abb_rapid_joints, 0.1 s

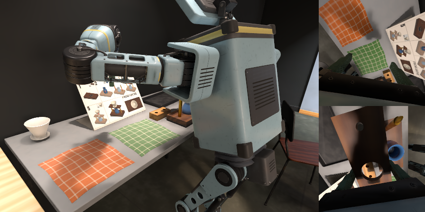R joints 126 35 -109 111 -80 77 -27, 440 -143 212, 0 0 -100, -99 -16 0, 89. L joints 113 68 -76 117 -80 106 -70, 404 343 306, 0 0 -100, 87 -50 0, 110. Torso joints 467. Base. Camera -418 752 531, 71 -61 -36, -64 -77 4
T_ROB_R: MoveAbsJ [126.2,35.2,-109.0,111.0,-79.7,77.0,-26.8], vmax, fine, tool0;
T_ROB_R: g_MoveTo 89.2;
T_ROB_L: MoveAbsJ [113.5,68.1,-75.9,116.6,-80.0,105.6,-70.0], vmax, fine, tool0;
T_ROB_L: g_MoveTo 110.0;
Set_torso [466.8];
Set_base [0.0,0.0,0.0];

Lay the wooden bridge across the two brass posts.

T_ROB_R: MoveAbsJ [125.2,30.0,-108.3,108.7,-79.2,76.2,-24.4], vmax, fine, tool0;
T_ROB_R: g_MoveTo 79.5;
T_ROB_L: MoveAbsJ [113.6,68.1,-75.9,116.7,-79.9,105.6,-69.9], vmax, fine, tool0;
Set_base [-0.1,-0.1,0.0];
